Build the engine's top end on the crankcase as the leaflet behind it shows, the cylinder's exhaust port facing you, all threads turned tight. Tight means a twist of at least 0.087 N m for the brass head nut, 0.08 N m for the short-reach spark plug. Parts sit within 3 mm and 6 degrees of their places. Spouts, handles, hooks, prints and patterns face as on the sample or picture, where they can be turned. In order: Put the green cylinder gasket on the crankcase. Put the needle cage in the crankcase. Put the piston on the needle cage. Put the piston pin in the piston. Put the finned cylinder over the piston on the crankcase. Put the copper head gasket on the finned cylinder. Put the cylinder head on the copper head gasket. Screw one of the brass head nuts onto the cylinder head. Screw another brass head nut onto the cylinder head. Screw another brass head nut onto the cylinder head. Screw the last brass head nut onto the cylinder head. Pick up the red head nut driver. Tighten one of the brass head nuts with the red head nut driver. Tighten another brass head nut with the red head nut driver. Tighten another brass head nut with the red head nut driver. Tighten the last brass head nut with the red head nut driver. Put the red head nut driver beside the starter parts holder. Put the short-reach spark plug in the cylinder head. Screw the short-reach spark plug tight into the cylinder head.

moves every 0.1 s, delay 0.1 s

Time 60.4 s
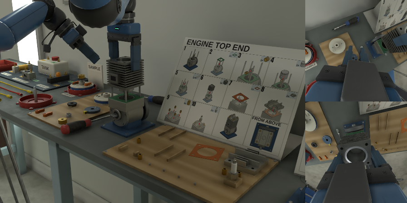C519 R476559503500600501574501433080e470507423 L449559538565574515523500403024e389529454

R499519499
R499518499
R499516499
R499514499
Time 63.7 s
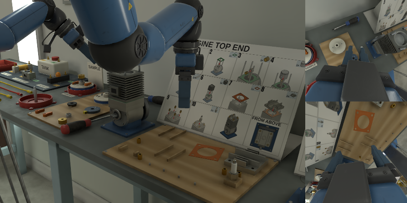C519 R520575466500600501487501401091e483523395 L449559539565574515523500403024e389529454

R525528479499516500500
R518521485500512500500
R512513490500507499500
R506506494500504499500
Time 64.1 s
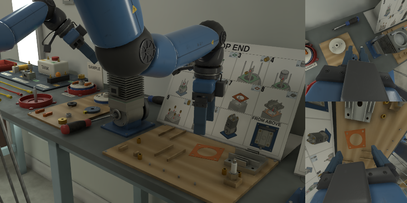C519 R531588456499600500463500407091e486524391 L449559539565574515523500403024e389529454

R502502497
hold
hold
R500505501
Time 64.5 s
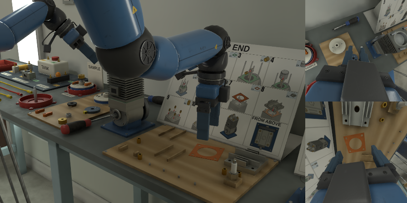C519 R533589454500600500460500409091e486524390 L449559539565574515523500403024e389529454

R499511501
R499518502500499500500
R500524502
R500523501
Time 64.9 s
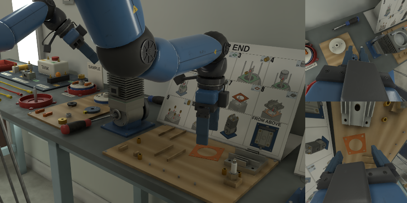C519 R533594455500600500460500408091e487524391 L449559539565574515523500403024e389529454

R500519501
R500514500
R500509500
R500504500
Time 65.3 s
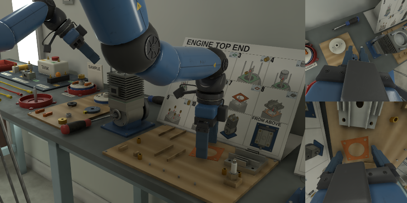C519 R533603455500600500460499408091e488523393 L449559539565574515523500403024e389529454

hold
R500500500500500500497
hold
R500500500500500500496
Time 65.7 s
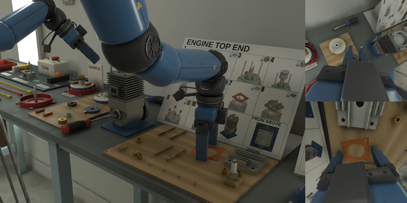C519 R533604455500600500460500408091e488523393 L449559539565574515523500403024e389529454

hold
R500500499500500500497
hold
R500500500500500500497
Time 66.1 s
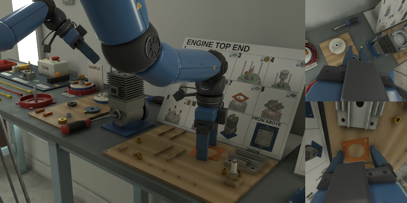C519 R533604455500600500460500408084e488523393 L449559539565574515523500403024e389529454

hold
R499500500500500500497
hold
R500500500500500500497
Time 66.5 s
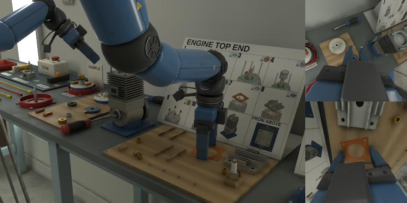C519 R533604455500600500460500408078e488523393 L449559539565574515523500403024e389529454

hold
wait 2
R499492500
R498483502
R492476507500501500500
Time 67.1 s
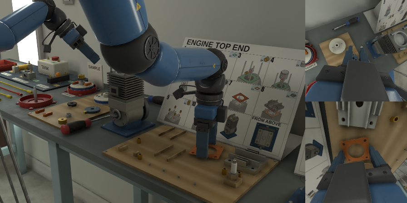C519 R533602456500600500460500408077e488523393 L449559539565574515523500403024e389529454

R485470512500502500500
R477464519500504500500
R471459524500505500500
R469457527500505500500
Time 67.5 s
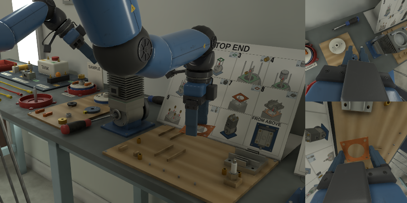C519 R525588462500600500456500410077e485524393 L449559539565574515523500403024e389529454

R469456528500505500500
R468456528501505500500
R468457527501505500500
R468457527501505500500
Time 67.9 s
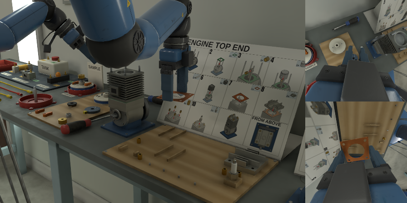C519 R511568474501600501450502414077e481522399 L449559539565574515523500403024e389529454

R468457528501505501500
R465463530501506501500
R461471533501506500500
R458482535501506501500
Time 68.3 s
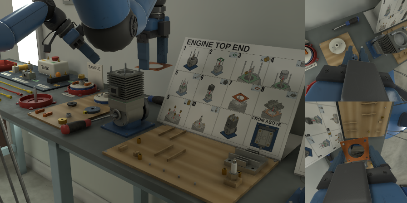C519 R495551487501600503442503418077e478517410 L449559539565574515523500403024e389529454

R458492535500507501500
R464503530499506501500
R473511522499504501500
R486514511499502501500
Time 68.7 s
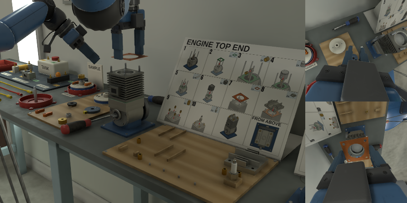C519 R478549501500600501435501424077e471508422 L449559539565574515523500403024e389529454

R496512502499501500500
R500507499
R501502499
hold
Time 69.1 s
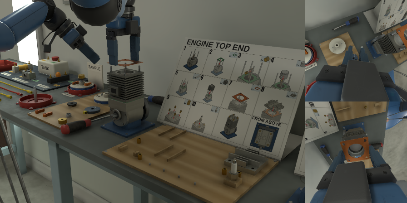C519 R476554503500600500434500425077e470506424 L449559539565574515523500403024e389529454

R500500500
hold
hold
R500504499
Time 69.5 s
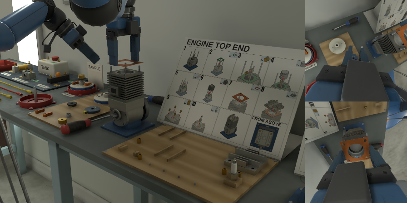C519 R476554503500600500434500425077e470506424 L449559539565574515523500403024e389529454

R500508499
R500512500
R500513500
R500511500500501500497
